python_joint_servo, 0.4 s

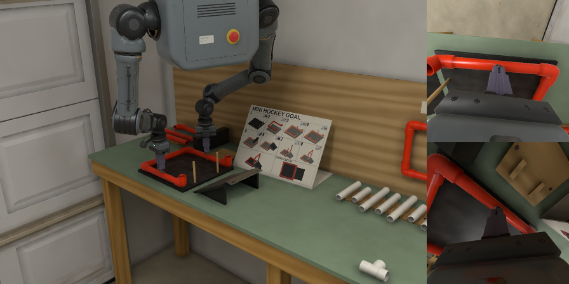R joints 32 24 -58 61 -58 -43 -59, 440 -190 68, 0 0 -100, -37 -93 0, 2. L joints 4 7 -32 77 -32 -74 -16, 359 73 70, 0 -1 -100, 98 21 0, 2. Torso joints 768. Base. Camera -1390 665 873, 84 -41 -36, -45 -89 -4
right.servo_j([0.554, 0.410, -1.019, 1.065, -1.010, -0.747, -1.033])
right.gripper.move(0.002)
left.servo_j([0.068, 0.121, -0.556, 1.343, -0.552, -1.294, -0.275])
left.gripper.move(0.002)
torso.move(0.768)
base.move(0.000, 0.000, 0.000)

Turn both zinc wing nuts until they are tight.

right.servo_j([0.439, 0.358, -0.778, 1.066, -0.989, -0.899, -0.481])
right.gripper.move(0.001)
left.servo_j([0.197, 0.196, -0.706, 1.286, -0.829, -1.190, -0.675])
left.gripper.move(0.001)
